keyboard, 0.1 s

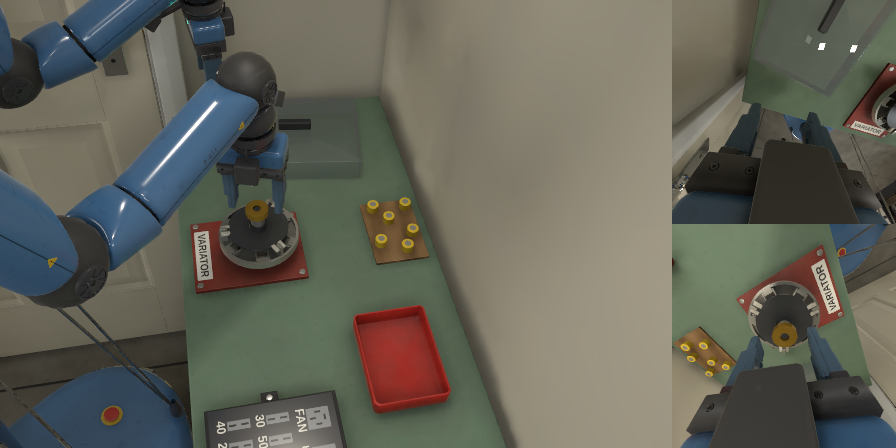R -95 780 702, 0 100 0, -99 0 13, 60. L -190 746 959, 0 100 0, 33 0 -94, 60. Base. Camera 908, 3 76 64, 100 -3 0

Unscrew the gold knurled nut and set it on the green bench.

-
